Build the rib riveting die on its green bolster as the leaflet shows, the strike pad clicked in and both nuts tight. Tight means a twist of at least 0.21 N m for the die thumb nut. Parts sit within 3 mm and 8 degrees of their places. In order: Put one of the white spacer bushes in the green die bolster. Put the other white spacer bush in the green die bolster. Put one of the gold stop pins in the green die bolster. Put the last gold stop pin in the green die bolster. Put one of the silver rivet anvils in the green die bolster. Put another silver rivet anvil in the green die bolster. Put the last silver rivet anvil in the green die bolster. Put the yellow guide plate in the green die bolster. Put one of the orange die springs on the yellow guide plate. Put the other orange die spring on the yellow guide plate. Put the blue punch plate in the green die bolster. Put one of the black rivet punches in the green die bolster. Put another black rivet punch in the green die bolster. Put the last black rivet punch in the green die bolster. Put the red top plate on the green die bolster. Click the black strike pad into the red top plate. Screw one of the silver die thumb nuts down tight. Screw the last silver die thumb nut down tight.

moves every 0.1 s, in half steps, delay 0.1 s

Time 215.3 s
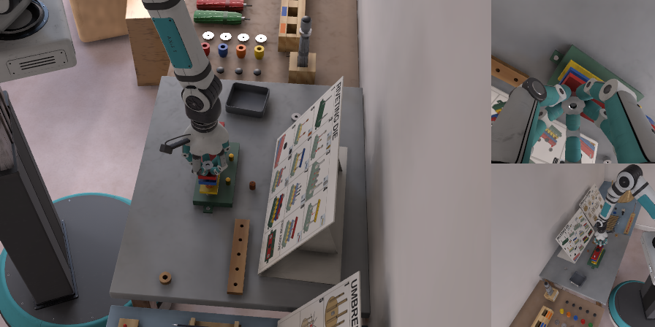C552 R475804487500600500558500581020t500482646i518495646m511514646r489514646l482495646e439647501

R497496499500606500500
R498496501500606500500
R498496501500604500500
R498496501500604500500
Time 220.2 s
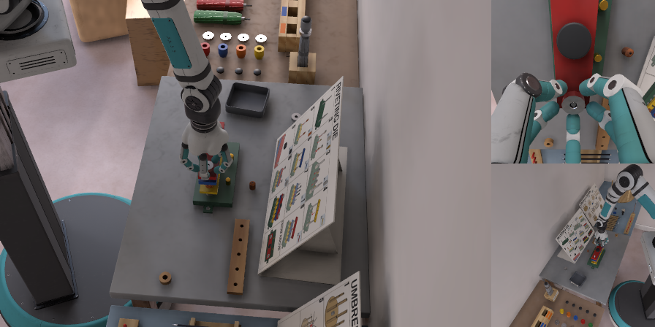C552 R475804487500600500568500426034t500475647i524493646m515521647r485520647l476492647e439647501

R497498499500396500500
R497498499500396500500
R498498501500396500500
R498498501500394500500
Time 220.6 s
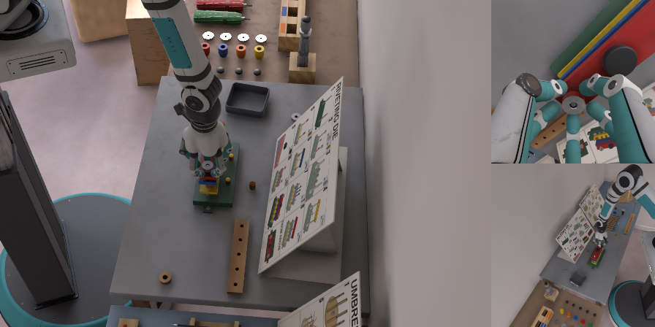C552 R475804487500600500600500495034t500475647i524493646m515521647r485520647l476492647e439647501

R498498501500394500500
R498498501500396500500
R498498501500396500500
R497498499500396500500
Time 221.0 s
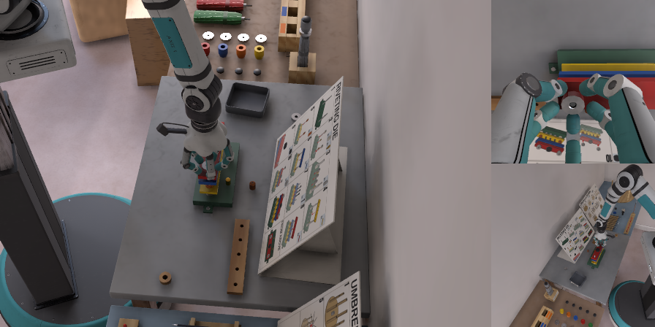C552 R475804487500600500574500567034t500475647i524493646m515521647r485520647l476492647e439647501

R497498499500396500500
R498500501500396500500
R498500501500396500500
R498498501500394500500
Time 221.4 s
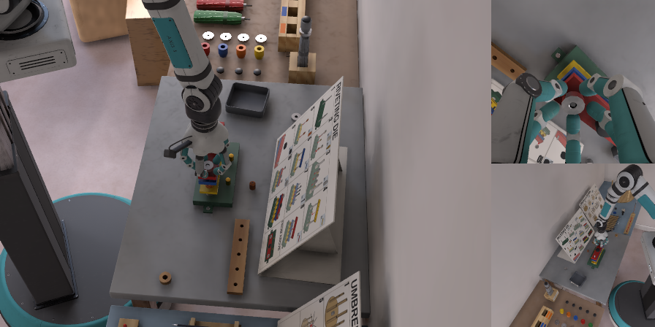C552 R475805487499600500506500600034t500475647i524493646m515521647r485520647l476492647e439648501

R497498499502394499500
R497498499502396499500t500503500i497500500m498497500r502497500l503501500
R497498499500396500500t500505500i496501500m497495500r503496500l505502500
R498498501499406498500t500505500i495501500r503496500l505502500
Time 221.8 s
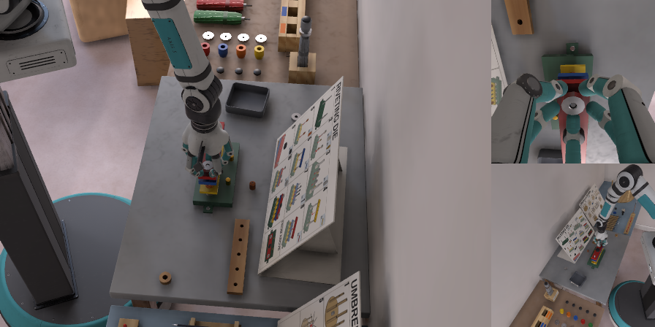C552 R475804487499600500434500575029t500478647i522493647m513519647r487518647l478493647e439647501

R498498501499444498500t500505500i495502500m497495500r503496500l506502500
R496498502500490500500t500505500i495502500m497495500r501499500l506502500
R498498501500544500500t500500499i497501500m499499500l506502500
R497500499500586500500t500505497i493502496m495494496r505493496l507502496
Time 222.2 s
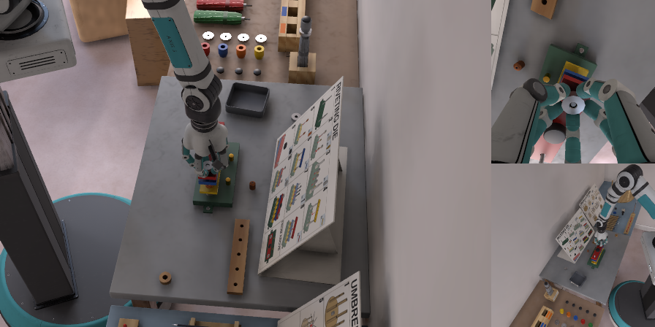C552 R475804487500600500426500568024t500480648i519493648m512516648r488517648l482495648e439647501

R496500500500602500500t500511494i485505491m490487490r510486491l515504490
R496500502500604500500t500517491i478508486m485481485r514480486l522506485
R498498501500604500500i479509486r514481486l523506485
R498498501500606500500
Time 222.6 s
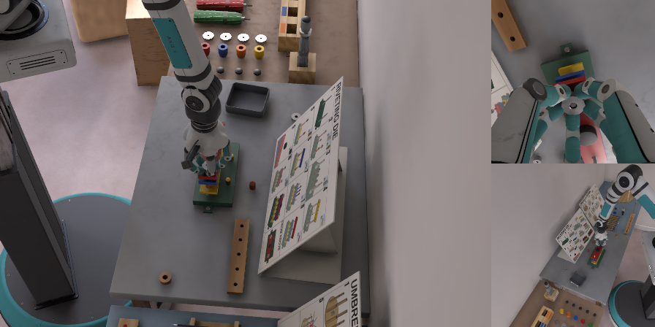C552 R475805487500600500494500600020t500482646i517493646m511514646r489515646l483495647e439648501

R498498501500606500500l522504486
R498496501500604500500i480510487
R498496501500604500500m485483486
R498498501500606500500
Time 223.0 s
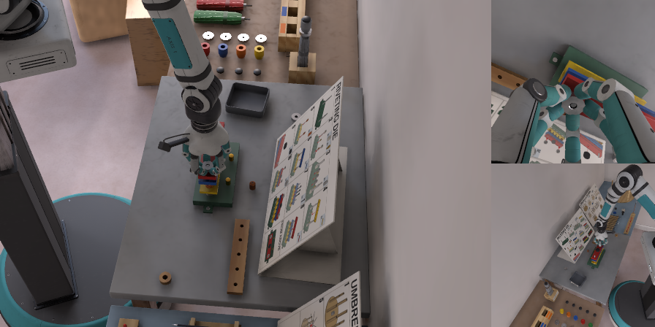C552 R475805487500600500566500575020t500482646i517493646m511514646r488515646l483495646e439648501

R498498501500606500500
R498496501500604500500
R498496501500604500500i480511487l523503486
R498496501499604498500
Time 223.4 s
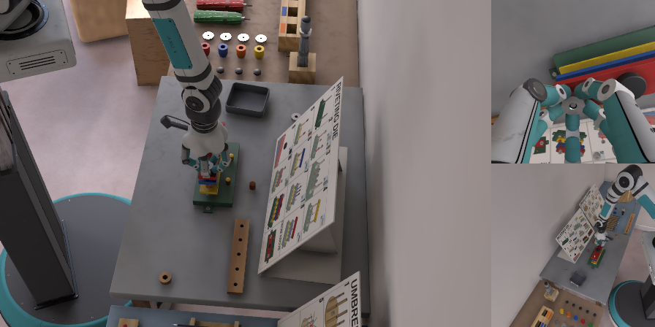C552 R475805487499600500600500507020t500482646i517493646m511515646r488515646l483495647e439648501

R498496501499604498500
R498496501500606500500
R498498501500606500500
R498498501500604500500
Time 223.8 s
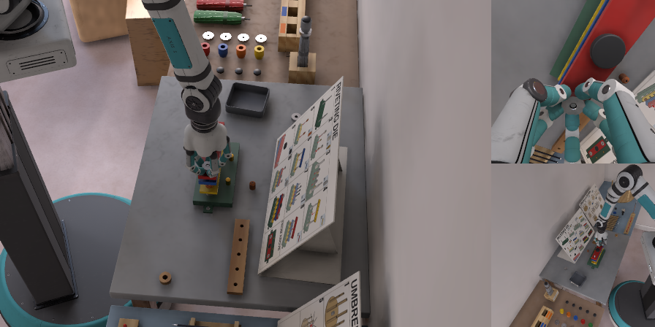C552 R475805487500600500576500435020t500482646i517494646m511515646r488515646l483495647e439648501

R497496499500604500500
R497496499500604500500
R497496499499606498500i480511486r515483487l523503486
R497496499499606498500
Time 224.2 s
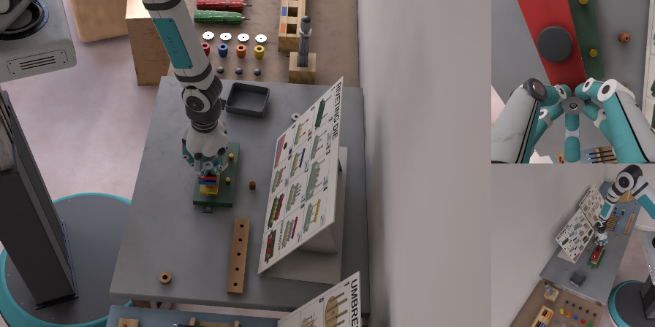C552 R475805487500600500508500400020t500482646i517494646m511515646r488515646l483494647e439648501

R498496501500604500500
R497496499500604500500
R497496499500604500500
R497496499500604500500
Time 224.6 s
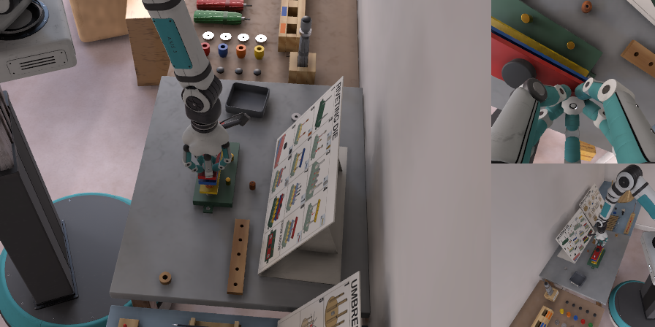C552 R475805487500600500436500423021t500482646i517494646m511515646r488515646l483494647e439648501

R497496499500606500500
R497496499500606500500
R497496499500604500500
R498496501500592500500t500510495i487508492m490488492r511489492l516502491
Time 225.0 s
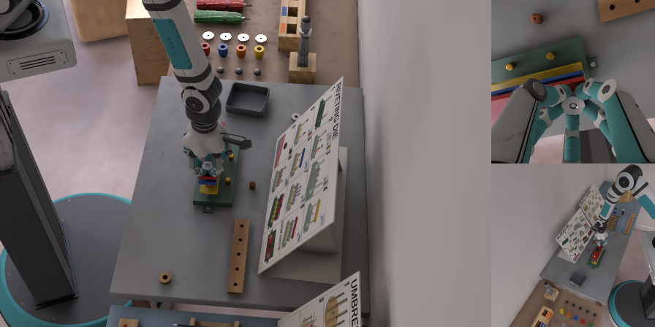C552 R475805487500600501400500491021t500482646i517494646m511515646r488515646l483494647e439648501

R498496501498554501500t500502499i497502498m498497498r503497498l504501498
Rt500499500i501500500m501500500r499500500l499500500
hold
Rt500499500m500500499r500500499l500499500
